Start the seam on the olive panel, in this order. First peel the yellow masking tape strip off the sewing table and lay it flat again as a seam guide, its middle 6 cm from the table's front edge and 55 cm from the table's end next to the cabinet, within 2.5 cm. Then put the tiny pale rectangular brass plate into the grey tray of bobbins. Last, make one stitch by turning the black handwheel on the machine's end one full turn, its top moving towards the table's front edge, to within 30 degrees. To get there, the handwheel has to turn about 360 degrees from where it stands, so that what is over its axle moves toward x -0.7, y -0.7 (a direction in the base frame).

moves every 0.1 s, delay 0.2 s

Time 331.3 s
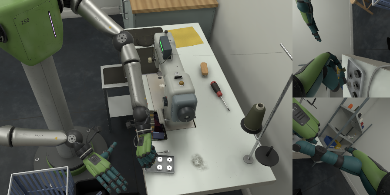C548 R468762378531590469568456442096t622501531i526636605m504653602r482645597l462624585e350720409 L509770401559571461551505586003t519467607i519443608m506456564r490458557l478459552e478690509

hold
hold
hold
hold
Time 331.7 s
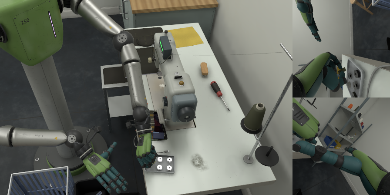C548 R468762378531590469568456442096t622501531i526636605m504653602r482645597l462624585e350720409 L509770401559571461551505586003t519467607i519443608m506456564r490458557l478459552e478690509

hold
hold
L500501500
L500503500
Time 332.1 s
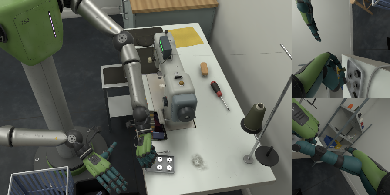C548 R468762378531590469568456442096t622501531i526636605m504653602r482645597l462624585e350720409 L509770401559571461551505586003t519467607i519443608m506456564r490458557l478459552e478690509

L499505500
L499505500
L500506501t499495498
L500506501
